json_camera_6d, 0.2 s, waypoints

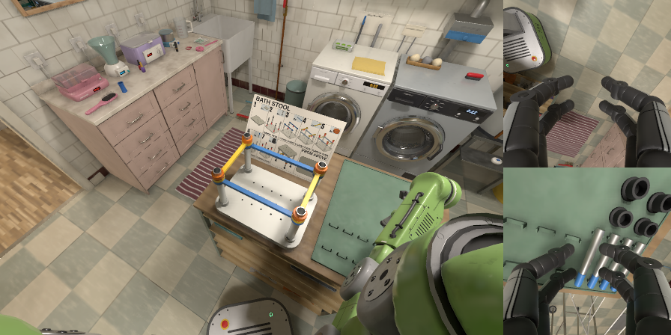R 489 226 688, 16 67 72, 98 -2 -20, 30, tips 19 -23 147, 18 23 146, -18 23 147, -18 -23 147. L -598 428 482, 0 62 79, -100 -7 6, 34, tips 18 25 146, 18 -25 146, -18 -25 147, -18 25 147. Base. Head -9 52. Camera 805, 0 -61 -79
{"right": {"position": [0.489, 0.226, 0.688], "rotation": [0.123, -0.739, 0.662, 0.980, -0.016, -0.200], "gripper": 0.030, "thumb": [0.019, -0.023, 0.147], "index": [0.018, 0.023, 0.146], "middle": [-0.018, 0.023, 0.147], "ring": [-0.018, -0.023, 0.147]}, "left": {"position": [-0.598, 0.428, 0.482], "rotation": [-0.094, 0.783, -0.614, -0.996, -0.075, 0.056], "gripper": 0.034, "thumb": [0.018, 0.025, 0.146], "index": [0.018, -0.025, 0.146], "middle": [-0.018, -0.025, 0.147], "ring": [-0.018, 0.025, 0.147]}, "base": [0.000, 0.000, 0.000], "head": [-0.166, 0.909]}

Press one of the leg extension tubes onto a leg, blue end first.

{"right": {"position": [0.506, 0.254, 0.690], "rotation": [0.367, -0.717, 0.592, 0.920, 0.186, -0.345], "gripper": 0.030, "thumb": [0.019, -0.023, 0.147], "index": [0.018, 0.023, 0.146], "middle": [-0.018, 0.022, 0.146], "ring": [-0.018, -0.023, 0.147]}, "left": {"position": [-0.598, 0.428, 0.482], "rotation": [-0.094, 0.783, -0.615, -0.996, -0.075, 0.057], "gripper": 0.035, "thumb": [0.018, 0.025, 0.147], "index": [0.018, -0.025, 0.147], "middle": [-0.018, -0.025, 0.147], "ring": [-0.018, 0.025, 0.147]}, "base": [0.000, 0.000, 0.000], "head": [-0.166, 0.909]}
